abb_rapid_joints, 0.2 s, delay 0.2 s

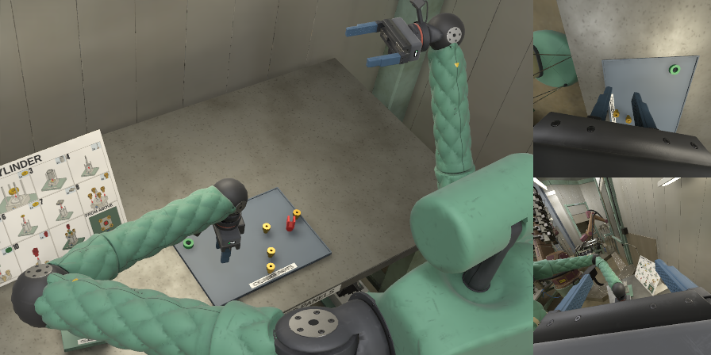R joints 42 18 1 111 -79 86 -24, 732 -159 681, 7 99 -7, 100 -8 -6, 110. L joints 64 46 -89 114 66 -82 -25, 645 159 159, -1 0 -100, 100 -8 -1, 36. Torso joints 833. Base. Camera -383 644 1656, 60 -33 -73, -37 -92 12
T_ROB_R: MoveAbsJ [42.2,17.8,0.6,111.3,-78.8,85.9,-23.9], vmax, fine, tool0;
T_ROB_R: g_MoveTo 110.0;
T_ROB_L: MoveAbsJ [64.2,46.3,-88.5,114.3,66.3,-81.8,-25.1], vmax, fine, tool0;
T_ROB_L: g_MoveTo 35.7;
Set_torso [832.8];
Set_base [0.0,0.0,0.0];

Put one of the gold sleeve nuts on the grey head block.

T_ROB_R: MoveAbsJ [42.3,17.8,0.6,111.4,-78.8,85.8,-23.8], vmax, fine, tool0;
T_ROB_L: MoveAbsJ [60.8,34.9,-87.9,109.0,62.2,-83.9,-0.2], vmax, fine, tool0;
